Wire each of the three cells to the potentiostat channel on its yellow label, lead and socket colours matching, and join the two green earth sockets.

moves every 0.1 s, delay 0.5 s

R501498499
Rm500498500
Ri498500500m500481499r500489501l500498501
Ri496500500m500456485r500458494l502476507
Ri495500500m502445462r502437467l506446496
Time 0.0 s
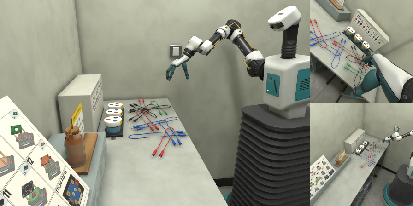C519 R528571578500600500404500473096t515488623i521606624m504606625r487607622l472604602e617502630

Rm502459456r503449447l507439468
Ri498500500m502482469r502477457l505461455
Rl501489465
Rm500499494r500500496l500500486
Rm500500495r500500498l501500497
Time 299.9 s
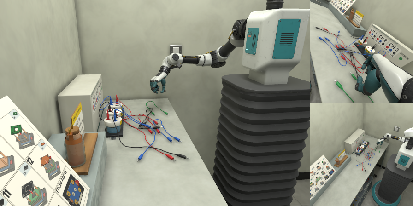C519 R501597575507596472422487439013t518527607i518566608m506544574r490540566l479539559e595547615

R501518499
R500507499
hold
hold
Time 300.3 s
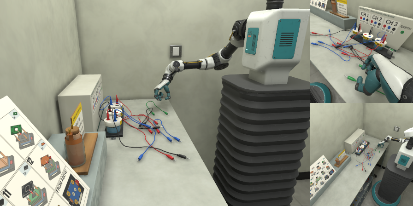C519 R507611576518588456408499461013t518527607i518566608m506544574r490540566l479539559e599553611

hold
hold
R500499498
R499499498
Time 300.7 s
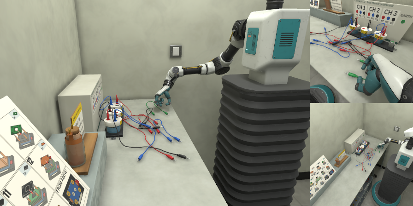C519 R507616576518588455407500463013t518527607i518566608m506544574r490540566l479539559e599557608

R499499498
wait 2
R503505493
R505511487500499500500
R506514485
R505513487499499500500
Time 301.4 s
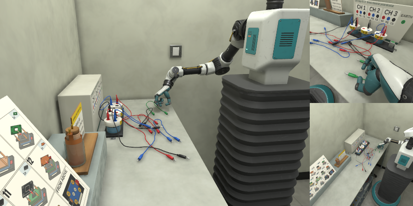C519 R507616575518588455407500463013t518527607i518566608m506544574r490540566l479539559e598557608

R504514490499499500500
R503513493
R502510496
R501507498
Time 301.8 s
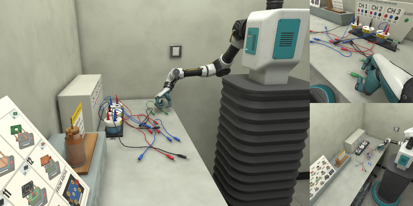C519 R508619572518587455407500463013t518527607i518566608m506544574r490540566l479539559e599560606

hold
R500501499
Rt499505500i500496500
hold
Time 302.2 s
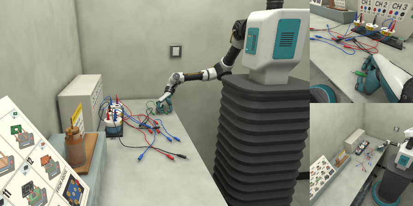C519 R509625569519587454408500462013t518527607i518566608m506544574r490540566l479539559e600564601

Ri500496500
Ri500496500
Rt499502501i500496501
Ri500496501
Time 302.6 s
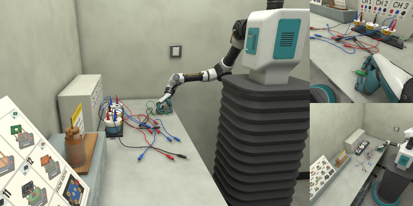C519 R509626569519587455408500462013t518527606i518566607m506544574r490540566l479539559e600565599

Rt499503500i500496500
Rt499503500i500495500
Ri500495500
Rt500503498i501496498
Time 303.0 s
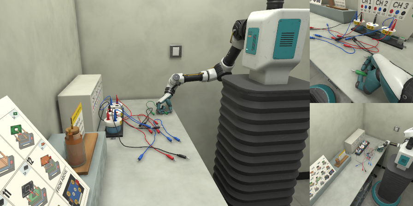C519 R509626569519587455408500462005t518532606i518561607m506543574r490540566l479539559e600565599

Rt501513493i502489493m500500497r500500497l500500498
Rt502521486i504482486
Rt503522486i505481486m500500497r500500497l501500497
Rt503523485i505479485m500500497r500500497
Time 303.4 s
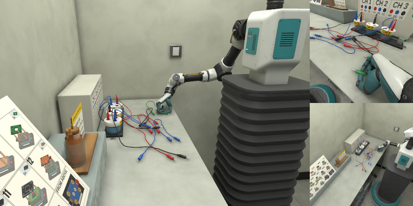C519 R509626569519587455408500462001t518534606i518557608m506543574r490540566l479539559e600565599

Rt503523486m500500497r500500497l501501498
Rm500500497r500500497l500500498
Rm500500497r500500497l500500498
R501500499
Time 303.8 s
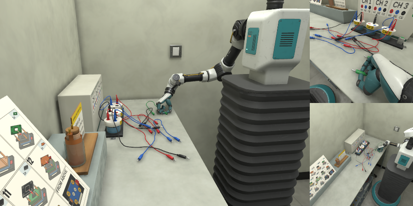C519 R509626569519587455408500462000t518535605i519556607m506544572r490540564l479539558e600566599

R501495499t503523485m500500497r500501497l500501498
R500486499
R499469498502498501500t503521486m500500497l500501498
R499455498504494502500t502517490i504483488m500501497r500501498l500501498
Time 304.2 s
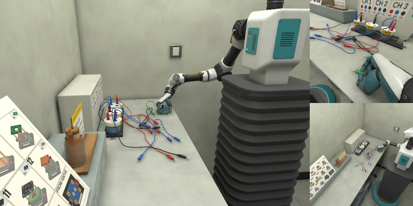C519 R509626569518587455408499462000t518536606i519556607m506544568r490540560l479540555e600565599

R498446498508487503500t501512493i503486492
R497442498513481505500t501513492i503486491r500501499
R495440497516478508500t502516490i504484489m500501500r499502499
R495441497516478509500t502518489i504482487
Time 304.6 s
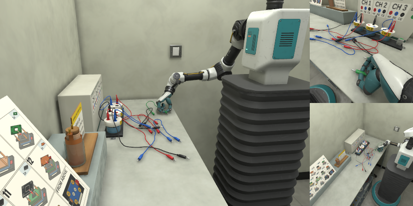C519 R509623569519587455408500461000t518536606i519556608m506544565r490541557l478541552e600564601

R494439497516480509500t503520487i505480485
R494439497515482510500t503522485i505478483r500501500
R494440497514485511500
R493441497513487512500
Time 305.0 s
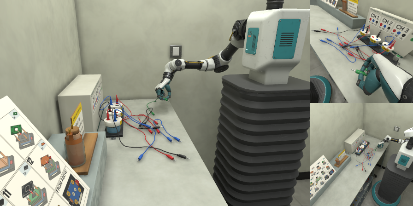C519 R508601569520594472418501443000t518536606i519556608m506545562r490542556l478541551e597554610

R493441497512489512500t502519488i504481486
R492441497511491512500t502515491i504484489
R492441497509493513500t501511494i502488492m500500499l500501499
R491442497507495514500l500501500
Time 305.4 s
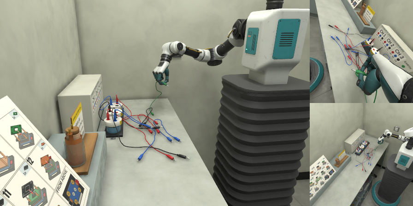C519 R506576570510599499436506424000t518536606i519556608m506545562r490543555l478542551e589545616

R491442497506497515500t501510494
R490442497504498515500i499489493m500500501
R490443497502500516500t503512493i499488492
R490443497501501516500t503512494i498489493
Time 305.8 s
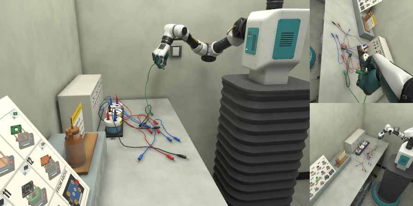C519 R502552570491598516446509416000t518536606i519556608m506545562r490543555l478542551e581538617

R492447497501501516500t503511494
R492452497500501515500t502513493i502488492l501499500
R493459497499502513500t502516491i503486490
R494463497498502511500t502518490i503484489
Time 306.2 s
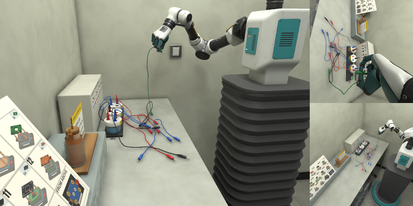C519 R497525570467592523448502415000t517535606i523555607m506545562r490543555l478542551e570533614

R495466498497501510500t503520488i503482487
R495469498497501509500t504522486i504480485
R496476498498501507500t504523485i505479484
R498483497499501505500
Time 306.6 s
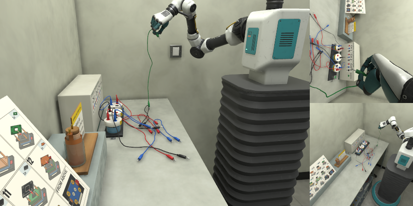C519 R493505569449583523447491416000t518535606i520556608m506545563r490543555l478542551e561530610

R499491498t502519488i504482487
Rt502514492i503486491m500500499r500500499l500501499
R500498498t502516491i503485490l500501500
Rt503518489i504483488
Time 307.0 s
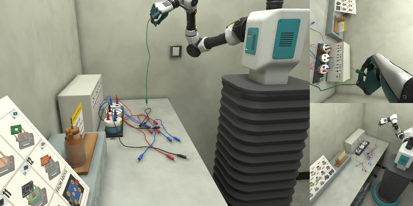C519 R490494569440577521447482417000t519536606i519556608m506545563r490543555l478542551e558528608

Rt503520487i505481485r500500501l500500501
Rt503522485i505479483m500500501
hold
Ri505479484
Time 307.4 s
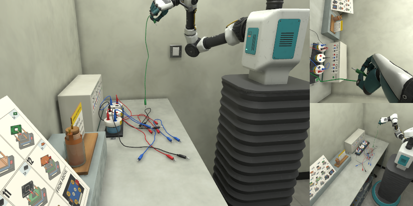C519 R490491569438575521447480417000t519536606i519556608m506545562r490543555l478542550e555528606

R501498497
hold
hold
hold
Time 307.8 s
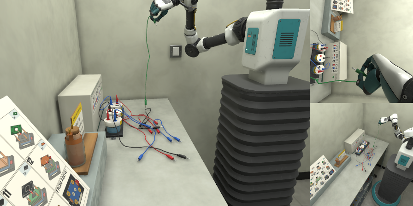C519 R490491569438575521447480417000t519536606i519556607m506545562r490543556l478542551e555528606

hold
hold
hold
hold
